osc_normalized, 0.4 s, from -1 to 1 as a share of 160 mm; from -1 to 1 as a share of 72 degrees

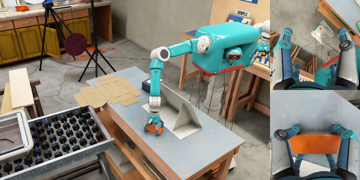R 220 -702 12, 1 1 -100, -99 16 -1, 90, tips 0 -53 123, 54 0 123, 0 50 123, -51 0 123. L 350 -52 416, 0 0 -100, 0 -100 0, 126, tips 0 73 123, 73 0 123, 0 -73 123, -73 0 123. Base. Camera 1237 -1320 1067, -76 36 -54, 43 90 0

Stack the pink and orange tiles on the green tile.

[0.001, 0.001, -0.034, 0.000, 0.000, 0.000, -0.59, 0.000, 0.008, 0.001, -0.019, 0.000, 0.001, 0.000, 0.004, -0.001, 0.011, 0.000, 0.001, 0.000, 0.000, 0.000, 0.000, 0.000, 0.000, -1.00, 0.000, 0.000, 0.000, 0.000, 0.000, 0.000, 0.000, 0.000, 0.000, 0.000, 0.000, 0.000, 0.000, 0.000, 0.000]
